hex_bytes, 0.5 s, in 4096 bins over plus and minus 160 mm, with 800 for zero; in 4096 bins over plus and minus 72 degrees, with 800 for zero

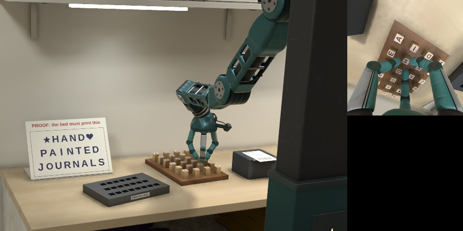R 126 578 1943, 0 100 0, -87 0 -49, 25, tips 0 -21 153, 18 10 153, -18 10 152. Base. Camera 649, 1 22 98, 100 -5 0

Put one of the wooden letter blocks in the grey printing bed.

7F883D8D5800800800D47800800800800800800800800800800800800
